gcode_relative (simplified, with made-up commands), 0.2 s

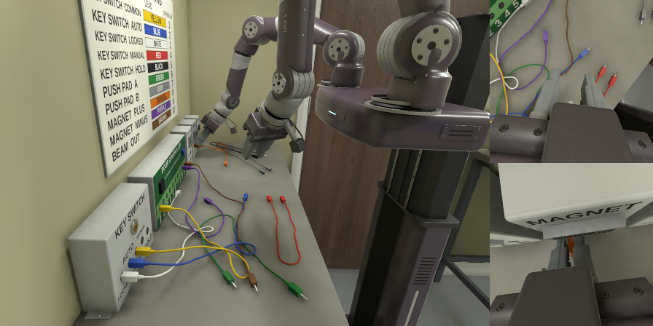R 535 -416 67, 57 3 -82, 2 -100 -2, 11. L 328 54 191, 28 -51 -81, -87 -50 1, 31. Base. Camera 362 722 419, -2 -93 -36, -100 1 4

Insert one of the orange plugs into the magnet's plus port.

T1 G91 G1 X-4.1 Y0.2 Z-0.2 A0.0 B0.0 C0.0 S0.0
